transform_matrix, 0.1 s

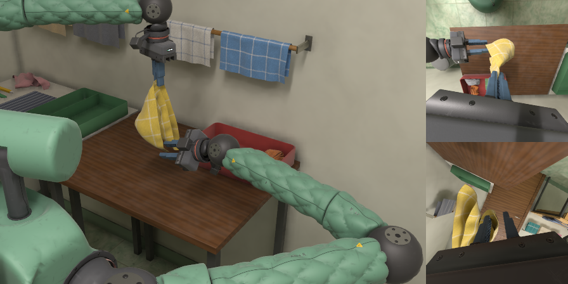R 605 89 190, 0 95 -31, -79 -19 -58, 27. L 642 139 381, 1 0 -100, 24 97 0, 2. Camera -357 -710 903, 73 48 -48, 56 -83 2
right matrix: 0.614 -0.790 -0.004 0.605 -0.242 -0.192 0.951 0.089 -0.752 -0.583 -0.309 0.190; gripper: 0.027
left matrix: -0.971 0.239 0.006 0.642 0.239 0.971 -0.001 0.139 -0.006 0.000 -1.000 0.381; gripper: 0.002

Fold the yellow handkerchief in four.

right matrix: 0.613 -0.790 -0.004 0.605 -0.242 -0.193 0.951 0.100 -0.752 -0.582 -0.309 0.186
left matrix: -0.971 0.239 0.007 0.642 0.239 0.971 -0.002 0.139 -0.007 0.000 -1.000 0.382; gripper: 0.003
